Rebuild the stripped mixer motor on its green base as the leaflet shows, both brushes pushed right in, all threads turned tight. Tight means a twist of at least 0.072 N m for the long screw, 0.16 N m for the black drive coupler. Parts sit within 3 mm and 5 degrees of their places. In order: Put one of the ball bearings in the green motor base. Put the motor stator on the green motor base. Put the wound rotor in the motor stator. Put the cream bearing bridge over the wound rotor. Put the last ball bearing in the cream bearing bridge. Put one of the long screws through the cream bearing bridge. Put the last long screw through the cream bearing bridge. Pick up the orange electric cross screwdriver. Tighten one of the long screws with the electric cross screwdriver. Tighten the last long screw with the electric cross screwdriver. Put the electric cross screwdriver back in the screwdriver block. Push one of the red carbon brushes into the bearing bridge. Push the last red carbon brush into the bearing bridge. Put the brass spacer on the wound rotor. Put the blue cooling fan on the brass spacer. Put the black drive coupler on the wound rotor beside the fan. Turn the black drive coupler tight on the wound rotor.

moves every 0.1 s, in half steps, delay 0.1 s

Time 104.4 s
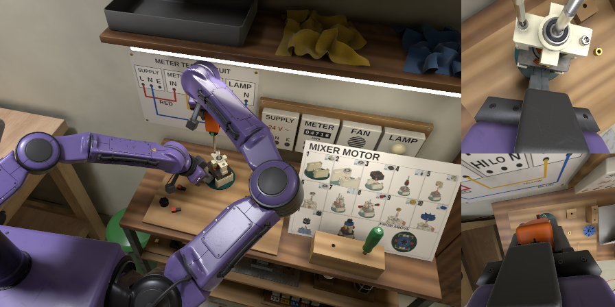C548 R489671443510591541597499478046e524630348 L485731430545584529554500416000e388651388

R504518505
hold
hold
hold
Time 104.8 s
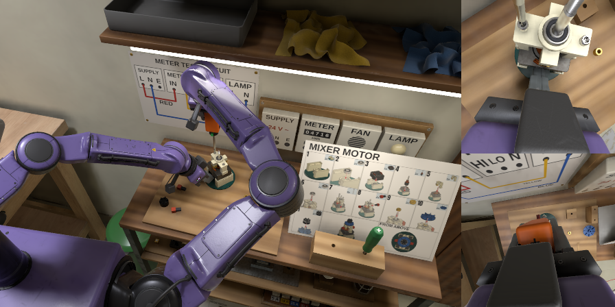C548 R489671443510591540597499478046e524630348 L485731430545584529554500416000e388651388

R503518503
hold
R502518504
hold
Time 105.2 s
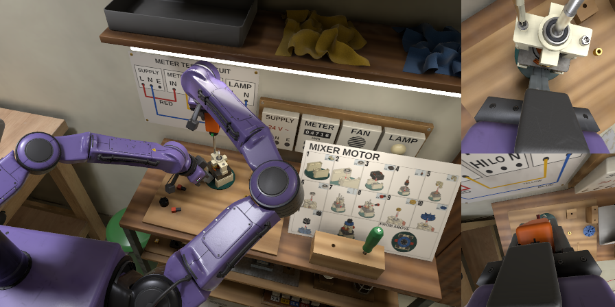C548 R489671443510591541597499478046e524630348 L485731430545584529554500416000e388651388

R502518505
hold
hold
R503518503
